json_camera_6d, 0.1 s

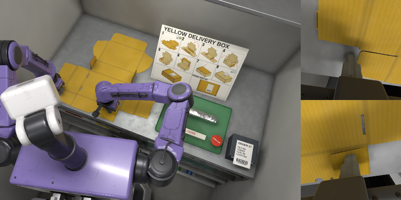R -203 51 1258, -4 42 91, 93 34 -12, 0. L -478 -46 1297, -3 43 90, 93 34 -13, 0. Base. Camera 1186, 3 -42 -91
{"right": {"position": [-0.203, 0.051, 1.258], "rotation": [0.355, -0.844, 0.401, 0.934, 0.337, -0.118], "gripper": 0.000}, "left": {"position": [-0.478, -0.046, 1.297], "rotation": [0.362, -0.839, 0.407, 0.932, 0.340, -0.127], "gripper": 0.000}, "base": [0.000, 0.000, 0.000]}

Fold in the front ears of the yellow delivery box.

{"right": {"position": [-0.201, 0.055, 1.264], "rotation": [0.354, -0.842, 0.406, 0.935, 0.333, -0.125], "gripper": 0.000}, "left": {"position": [-0.473, -0.042, 1.303], "rotation": [0.362, -0.839, 0.407, 0.932, 0.340, -0.127], "gripper": 0.000}, "base": [0.000, 0.000, 0.000]}
